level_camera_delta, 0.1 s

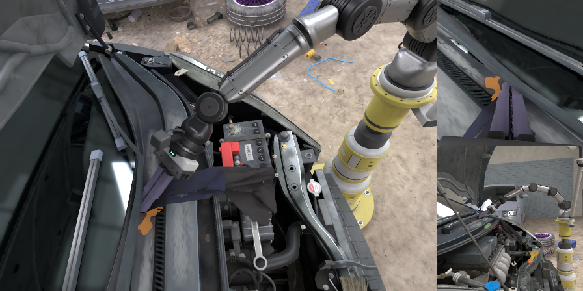R -205 483 201, -65 53 -55, -66 -3 75, 2. Camera 1458, -9 82 56, 99 11 0

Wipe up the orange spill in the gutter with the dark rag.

R501505486500500500498
